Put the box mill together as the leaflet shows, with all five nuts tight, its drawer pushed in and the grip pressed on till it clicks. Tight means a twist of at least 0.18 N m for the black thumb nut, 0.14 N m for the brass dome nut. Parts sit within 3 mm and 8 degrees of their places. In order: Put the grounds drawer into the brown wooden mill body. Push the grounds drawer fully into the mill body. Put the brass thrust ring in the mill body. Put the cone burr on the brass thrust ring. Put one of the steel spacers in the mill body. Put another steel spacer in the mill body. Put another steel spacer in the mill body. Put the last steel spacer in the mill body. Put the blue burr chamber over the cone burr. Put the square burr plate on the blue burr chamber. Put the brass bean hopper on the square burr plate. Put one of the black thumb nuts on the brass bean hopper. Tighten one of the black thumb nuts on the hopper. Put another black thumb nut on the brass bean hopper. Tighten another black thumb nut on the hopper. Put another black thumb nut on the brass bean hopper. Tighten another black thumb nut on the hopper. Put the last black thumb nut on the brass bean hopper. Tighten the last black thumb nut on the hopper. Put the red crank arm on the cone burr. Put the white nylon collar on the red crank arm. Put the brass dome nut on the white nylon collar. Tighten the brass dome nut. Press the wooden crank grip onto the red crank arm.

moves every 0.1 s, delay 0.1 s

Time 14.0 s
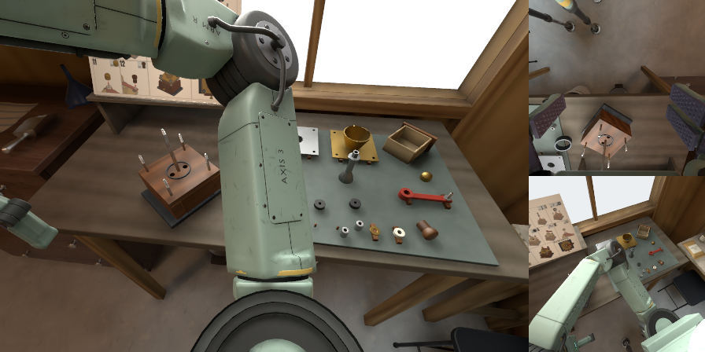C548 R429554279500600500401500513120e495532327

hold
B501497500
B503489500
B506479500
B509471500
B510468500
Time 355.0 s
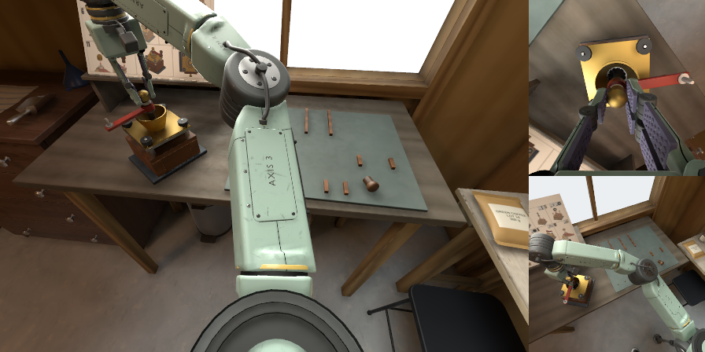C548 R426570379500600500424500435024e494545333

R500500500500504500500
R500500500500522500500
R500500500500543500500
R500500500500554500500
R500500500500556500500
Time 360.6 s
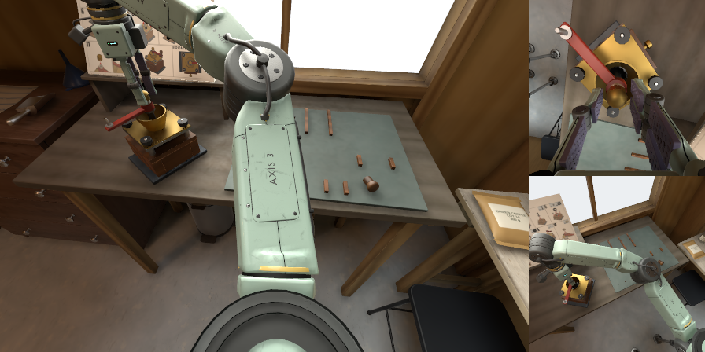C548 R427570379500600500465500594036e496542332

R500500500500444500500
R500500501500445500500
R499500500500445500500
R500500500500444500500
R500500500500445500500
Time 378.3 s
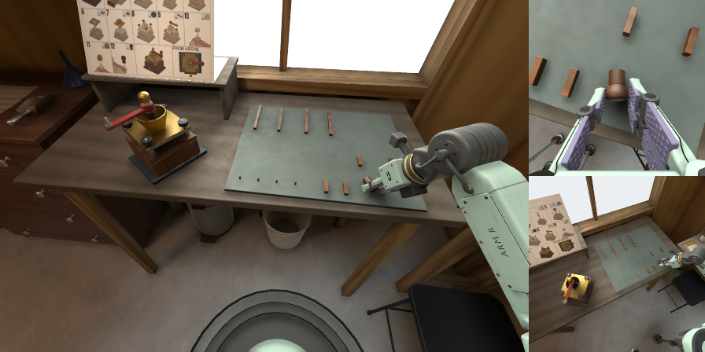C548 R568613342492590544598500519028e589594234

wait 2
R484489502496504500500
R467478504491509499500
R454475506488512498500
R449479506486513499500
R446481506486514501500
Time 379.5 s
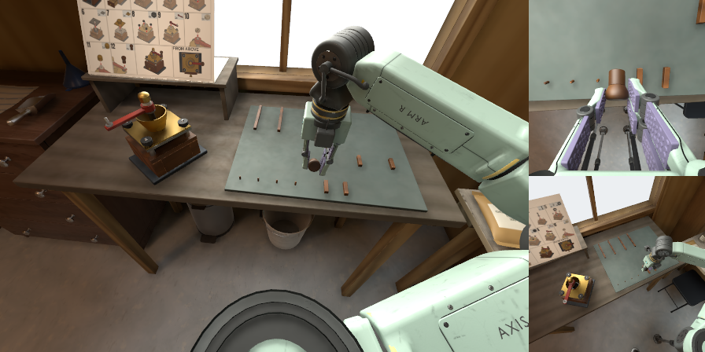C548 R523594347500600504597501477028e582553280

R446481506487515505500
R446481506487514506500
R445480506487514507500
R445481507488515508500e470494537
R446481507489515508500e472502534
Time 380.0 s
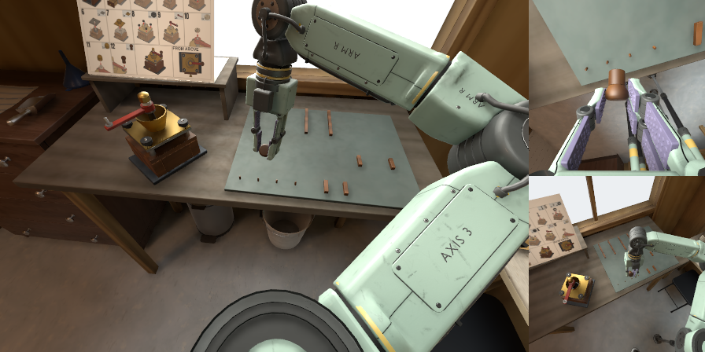C548 R491583351486597480586502449028e566544302

R446481506489515509500e472503531
R444481506488515510500
R445482507489514510500
R444481507490515511500
R445481507491515511500
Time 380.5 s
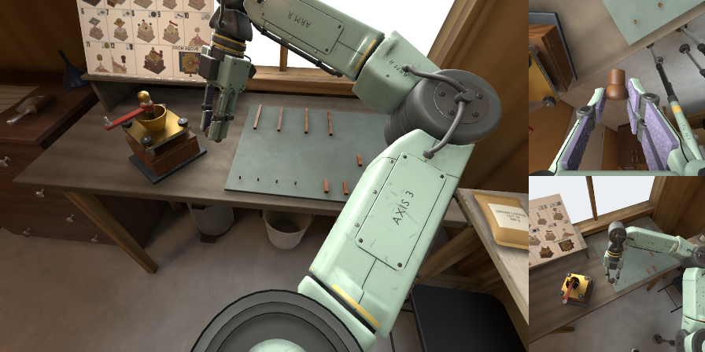C548 R465574354466588468571502430028e551544316

R446480507491515511500
R445480507492515512500
R445481507493515513500
R444480508493516513500
R444480509493516514500
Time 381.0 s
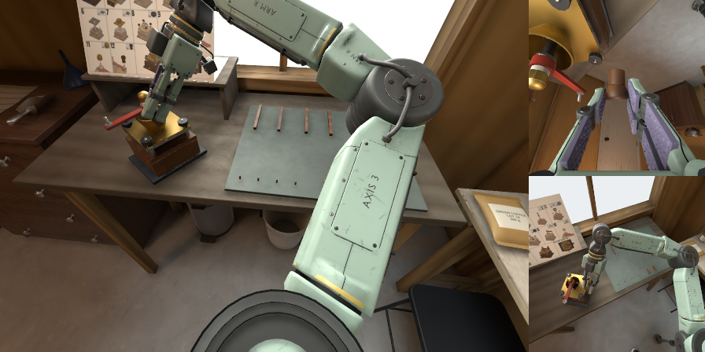C548 R432562358438572469546502411028e540544323

R446481508494515514500
R454488507496514512500
R463496506498511510500
R476507504499507507500
R489514502500504504500
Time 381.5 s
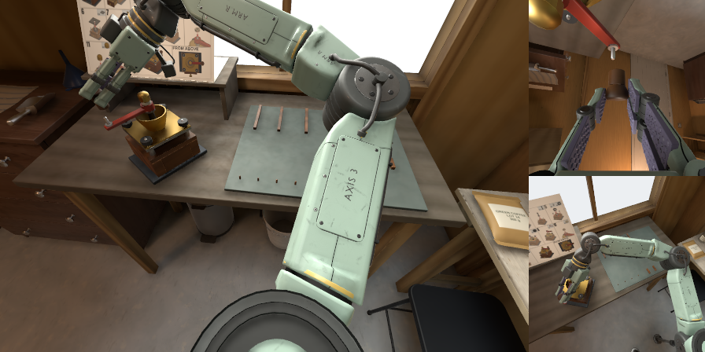C548 R413559360423559477530502405028e534546327

R498512502
R501505501
R501501500500500500500
hold
hold
R500503500
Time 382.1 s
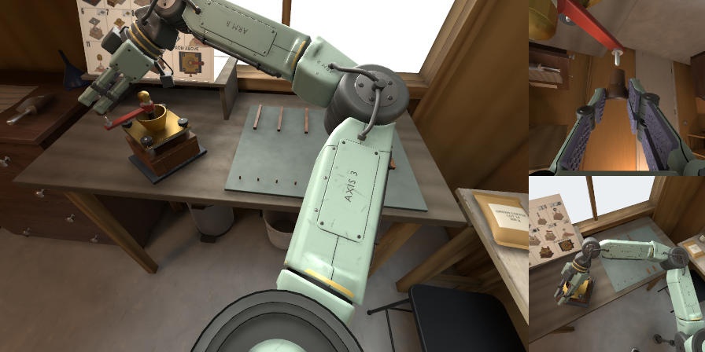C548 R413562361421558479528503404028e535548327

R499505500
R499507499
R499507499
R500506500
R500506500
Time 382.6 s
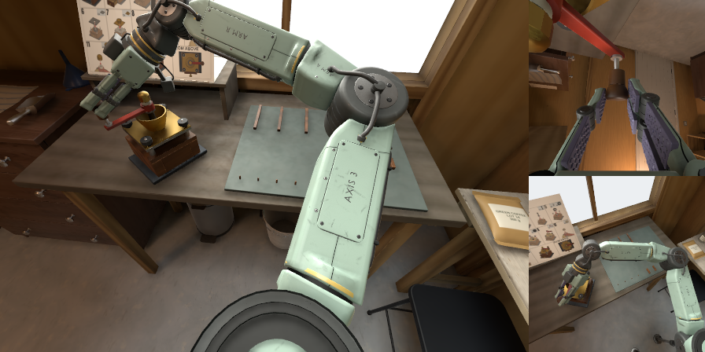C548 R412565361421558479528503404028e536549327

hold
hold
hold
R500503500
R500507501
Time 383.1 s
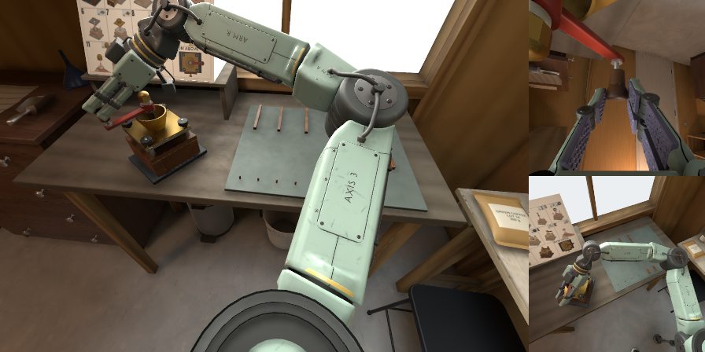C548 R412566360421558479528503404028e536550327

R500509501
R500508500
R500507500
R500507500
R501508501499500499500
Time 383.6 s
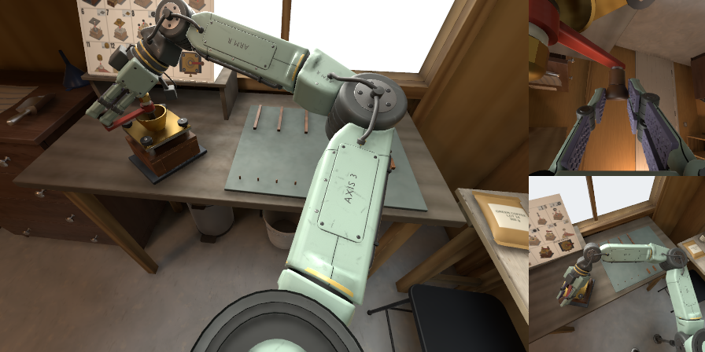C548 R412569361421557479528503404028e537552328

R501510501e501508502
R501512501e500506502
R500513500
hold
hold
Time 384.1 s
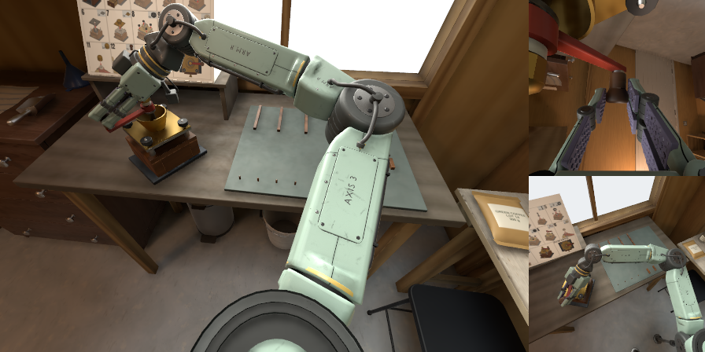C548 R412571361420557479528503404027e537554328

hold
R500505501
R500502500
R499498500
R499495500
R499492500
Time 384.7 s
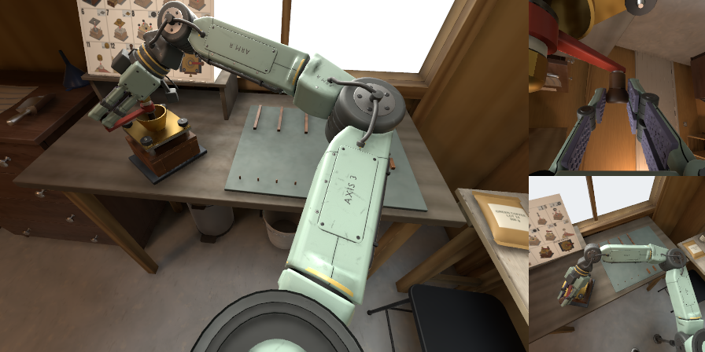C548 R413570361421558478528502404027e536552328

R500491500
R499492499
R499493499
R498493498
R498494498
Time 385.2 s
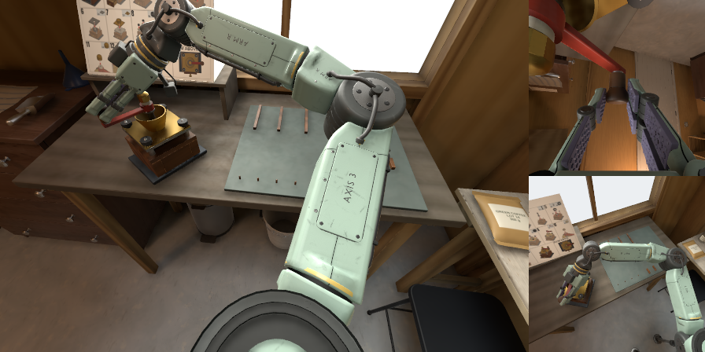C548 R413567361422559479527502404027e536551327

R498495497
R498495497
hold
hold
R497498497
R497501498
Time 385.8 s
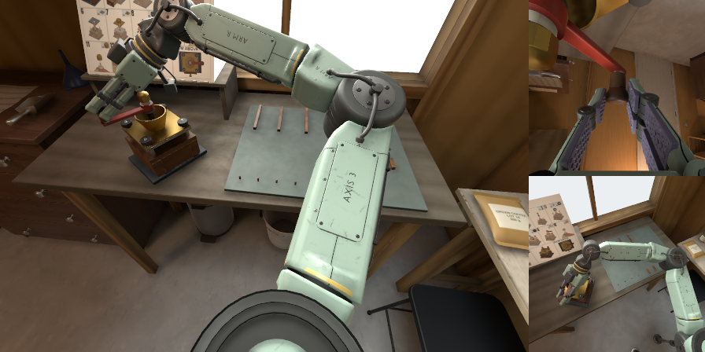C548 R413567361422559479528502404027e535550327

R497504498
R497505498500499501523
R497504499
hold
R499500499
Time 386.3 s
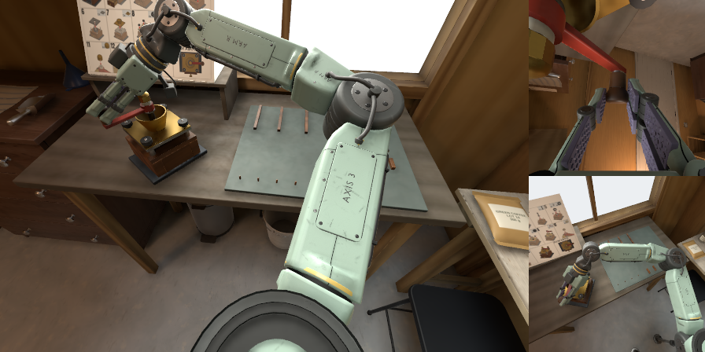C548 R412569361422558479528502404027e535552328

hold
hold
hold
hold
hold
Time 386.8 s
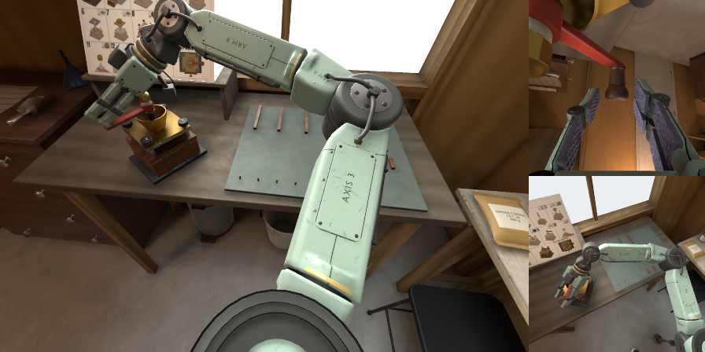C548 R412569361422558478528502404050e535552328

hold
R501499500500500500530
R504494501
R509488503
R517478505
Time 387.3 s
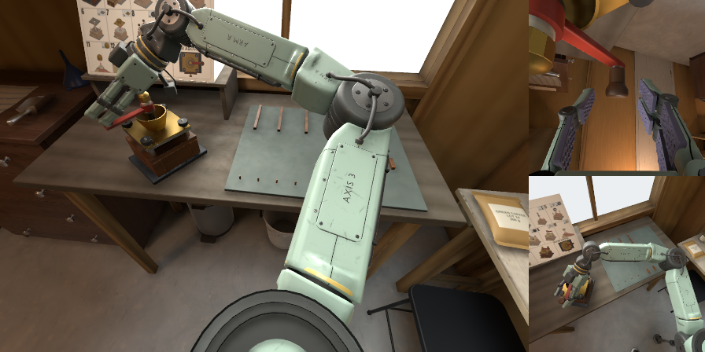C548 R414567362422558478528502404065e536551327

R524470507
R527466507
R526466507
R519474505
R512483504
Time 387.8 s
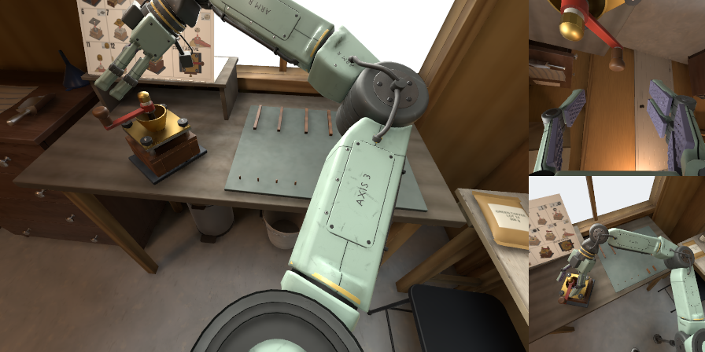C548 R426551365422558478528502404080e540545324

R506491502
hold
hold
hold
hold
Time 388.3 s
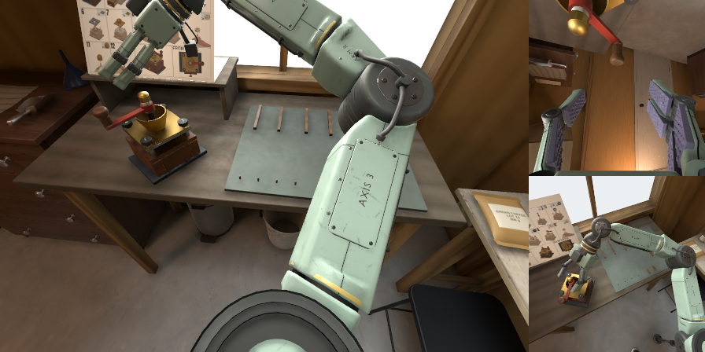C548 R428548366422558478528502404080e540544323

hold
hold
hold
hold
hold
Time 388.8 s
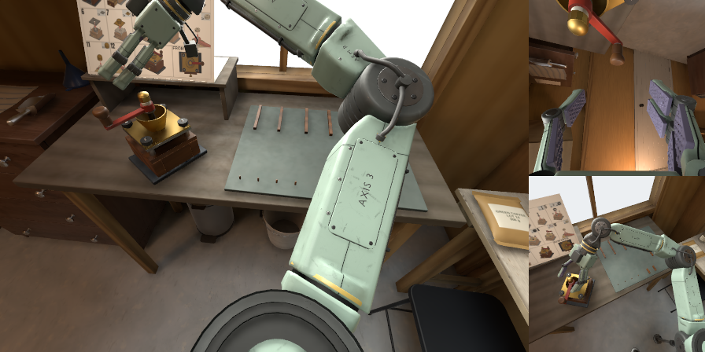C548 R428548365422558478528502404080e540545323

done
